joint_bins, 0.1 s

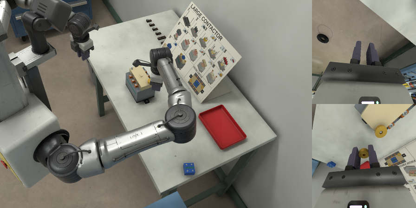R joints 101 31 -101 92 100 -85 -64, 562 -136 154, 0 0 -100, 83 56 0, 24. L joints 114 48 -109 122 103 -81 72, 431 198 175, 0 0 -100, 2 -100 0, 18. Torso joints 232. Base. Camera -124 -655 1188, 48 35 -81, 69 -72 9

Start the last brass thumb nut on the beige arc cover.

126 115 131 120 128 126 111 53 128 128 128 128 128 128 128 48 128 128 128 128
